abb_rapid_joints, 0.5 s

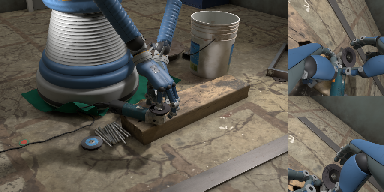R joints 66 -3 37 62 25 40 -57, 645 14 188, 1 -1 -100, 99 12 0, 119, tips 26 2 198, 42 147 200, 11 148 200, -18 64 106. L joints 28 28 88 63 -94 12 82, 524 28 174, 14 -95 -26, -67 -29 68, 0, tips 55 -124 151, 50 -174 193, 10 -65 103, -18 -60 95. Torso joints 21. Camera 1627 -858 976, -68 54 -49, 61 79 1
T_ROB_R: MoveAbsJ [66.3,-2.8,36.7,61.8,24.6,39.8,-56.7], vmax, fine, tool0;
T_ROB_R: g_MoveTo 119.0;
T_ROB_R: Set_thumb [26.5,2.3,198.3];
T_ROB_R: Set_index [42.2,146.7,200.0];
T_ROB_R: Set_middle [10.6,147.7,200.0];
T_ROB_R: Set_ring [-18.4,64.3,105.6];
T_ROB_L: MoveAbsJ [27.6,27.5,88.5,63.2,-94.5,11.7,82.0], vmax, fine, tool0;
T_ROB_L: g_MoveTo 0.0;
T_ROB_L: Set_thumb [55.4,-124.0,151.1];
T_ROB_L: Set_index [50.0,-174.1,193.3];
T_ROB_L: Set_middle [9.5,-64.6,103.1];
T_ROB_L: Set_ring [-18.4,-59.9,95.0];
Set_torso [20.9];

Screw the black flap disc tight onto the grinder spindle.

T_ROB_R: MoveAbsJ [61.8,6.0,49.9,47.9,-18.5,-9.0,-77.7], vmax, fine, tool0;
T_ROB_R: g_MoveTo 119.7;
T_ROB_R: Set_thumb [26.5,2.5,198.3];
T_ROB_R: Set_index [42.1,146.5,199.9];
T_ROB_R: Set_middle [10.6,148.0,200.0];
T_ROB_R: Set_ring [-18.4,64.8,105.5];
T_ROB_L: MoveAbsJ [27.9,27.5,87.8,63.1,-95.4,12.0,83.2], vmax, fine, tool0;
T_ROB_L: Set_thumb [55.3,-124.0,151.1];
T_ROB_L: Set_index [49.9,-175.3,193.3];
T_ROB_L: Set_middle [9.4,-64.5,103.5];
T_ROB_L: Set_ring [-18.5,-59.9,94.9];
